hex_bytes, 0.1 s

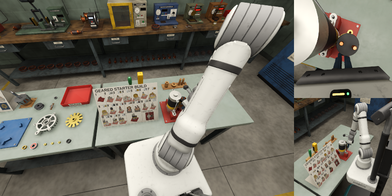R 271 674 422, -12 98 16, 85 2 53, 8. Base. Head -15 53. Camera 782, 0 80 60, 100 0 0

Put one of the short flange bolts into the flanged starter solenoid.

800800800800800800D28800800800800800
